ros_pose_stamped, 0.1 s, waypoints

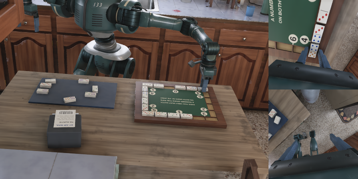R 364 -203 1063, 0 0 -100, 0 -100 0, 110. L 111 684 883, -1 0 -100, -89 -46 1, 35. Base. Camera 1523 1001 1647, -78 -38 -50, -48 88 7
right_pose: {position: {x: 0.3639, y: -0.2027, z: 1.0626}, orientation: {x: -1.000, y: 0.000, z: 0.000, w: 0.000}}
right_gripper: {position: 0.1100}
left_pose: {position: {x: 0.1109, y: 0.6843, z: 0.8831}, orientation: {x: 0.855, y: -0.519, z: -0.005, w: 0.005}}
left_gripper: {position: 0.0349}
base: {forward: 0.0000, left: 0.0000, turn_left: 0.000}

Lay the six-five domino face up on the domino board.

right_pose: {position: {x: 0.3637, y: -0.2027, z: 1.0631}, orientation: {x: -1.000, y: 0.000, z: 0.000, w: 0.000}}
left_pose: {position: {x: 0.1240, y: 0.6693, z: 0.9078}, orientation: {x: 0.855, y: -0.519, z: -0.005, w: 0.007}}
base: {forward: 0.0003, left: -0.0003, turn_left: 0.000}
